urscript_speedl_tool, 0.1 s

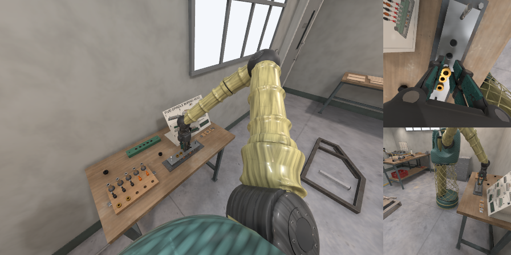R -48 711 622, 0 100 0, 68 0 -74, 22. Base. Camera 1608, 0 64 77, 100 0 0

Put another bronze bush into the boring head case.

speedl(in_tool([0.000, 0.003, 0.023, 0.00, 0.00, 0.00]), a=5)
rq_move(255)
set_base([0.000, 0.000, 0.00])
